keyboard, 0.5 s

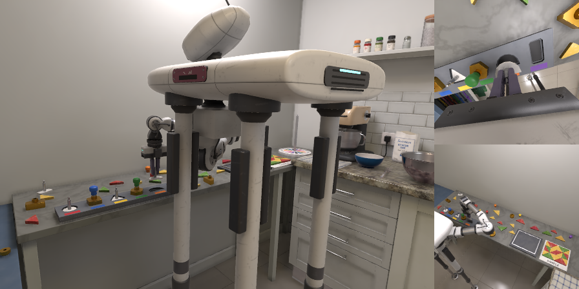R -275 355 1157, -1 100 0, 83 1 56, 10. Base. Camera 1320, 0 19 98, 100 -2 0

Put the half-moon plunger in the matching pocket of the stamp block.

> f33 q1 x10
